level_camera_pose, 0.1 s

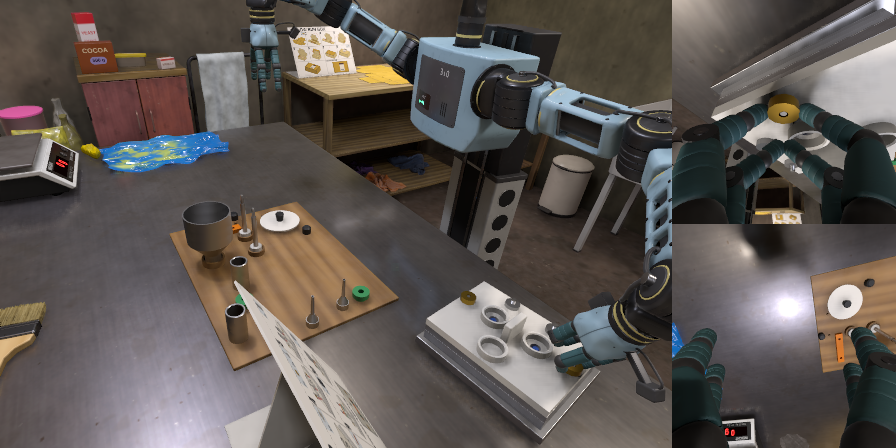R -173 244 1085, 0 100 0, 34 0 -94, 112, tips 19 -66 131, 19 66 131, -19 66 131, -19 -66 131. L 382 490 430, -7 90 42, -99 0 -16, 24, tips 20 19 130, 19 -21 131, -19 -6 130, -19 6 130. Base. Camera 578, 2 53 85, 100 -4 0
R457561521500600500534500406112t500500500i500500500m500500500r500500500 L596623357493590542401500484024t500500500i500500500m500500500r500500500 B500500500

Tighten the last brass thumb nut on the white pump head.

L596623357493590542401500484033t500507500i500493499m500489500r500511500
